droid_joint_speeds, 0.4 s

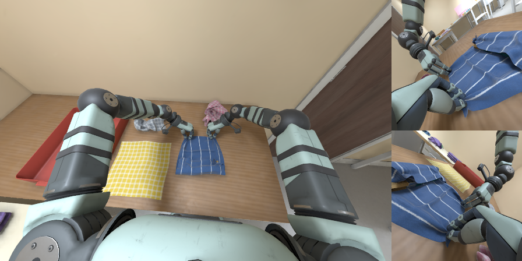R joints 95 5 14 54 -43 -49 -63, 521 -48 15, -20 7 -98, -8 99 9, 0, tips 12 31 106, 21 40 105, 6 41 107, -8 33 56. L joints 103 16 22 76 -18 -38 -76, 507 82 14, -19 -7 -98, -14 99 -5, 0, tips 13 -32 105, 20 -44 106, 5 -43 105, -8 -34 55. Torso joints 717. Base. Head 5 55. Camera 125 6 639, 57 5 -82, 9 -100 0

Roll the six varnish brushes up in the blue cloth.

[0.01, -0.01, 0.00, 0.01, 0.00, 0.01, 0.00, 1.00, 0.005, 0.048, -0.024, -0.009, -0.022, -0.011, -0.004, -0.024, -0.016, 0.000, 0.000, -0.008, 0.00, -0.01, 0.00, 0.00, 0.00, 0.01, 0.01, 1.00, 0.003, -0.028, -0.010, -0.004, 0.014, -0.005, -0.002, 0.011, -0.007, 0.000, 0.000, -0.005, 0.000, 0.000, 0.000, 0.000, 0.00, 0.00]
